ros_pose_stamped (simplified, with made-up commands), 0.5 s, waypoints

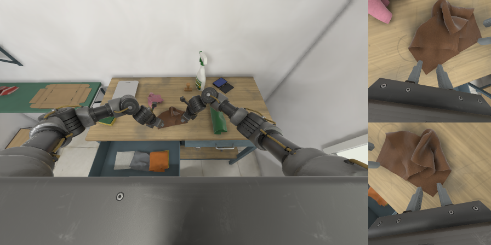R 563 -4 891, 21 31 -93, 83 -56 0, 36. L 523 159 892, 32 -19 -93, -50 -87 0, 36. Base. Head 0 59. Camera 118 0 1573, 52 0 -86, 0 -100 0
right_pose: {position: {x: 0.5626, y: -0.0036, z: 0.8907}, orientation: {x: -0.866, y: -0.463, z: -0.167, w: 0.088}}
right_gripper: {position: 0.0365}
left_pose: {position: {x: 0.5225, y: 0.1588, z: 0.8919}, orientation: {x: 0.948, y: -0.254, z: 0.184, w: 0.049}}
left_gripper: {position: 0.0364}
base: {forward: 0.0000, left: 0.0000, turn_left: 0.000}
head: {pan: -0.001, tilt: 1.028}

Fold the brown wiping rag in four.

right_pose: {position: {x: 0.5648, y: -0.0044, z: 0.8696}, orientation: {x: -0.879, y: -0.439, z: -0.169, w: 0.084}}
left_pose: {position: {x: 0.5246, y: 0.1639, z: 0.8707}, orientation: {x: 0.960, y: -0.208, z: 0.185, w: 0.041}}
base: {forward: -0.0003, left: 0.0000, turn_left: 0.000}
head: {pan: 0.001, tilt: 1.024}
